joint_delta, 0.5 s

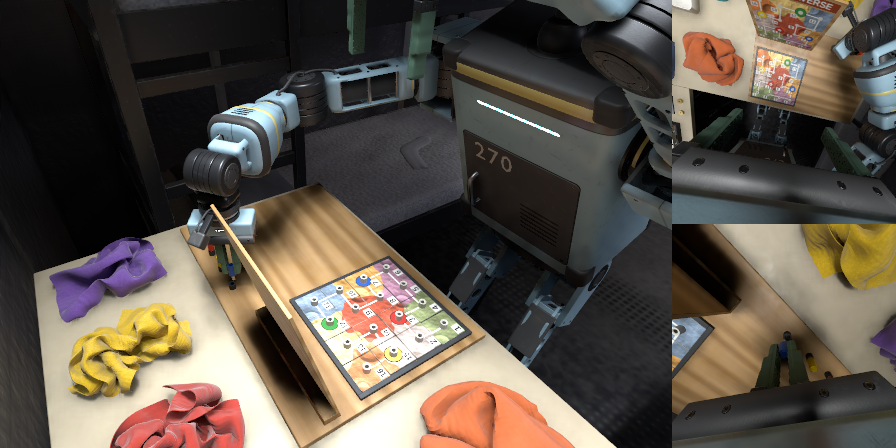R joints 104 24 -87 61 85 -87 -21, 624 -200 71, 0 0 -100, 85 -52 0, 12. L joints 149 0 -82 58 121 -115 68, 432 -19 479, 0 0 -100, 0 -100 0, 110. Torso joints 455. Base. Camera 786 416 637, -43 -67 -61, -84 54 1

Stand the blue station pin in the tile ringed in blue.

R507559497765502480875495 B500500500
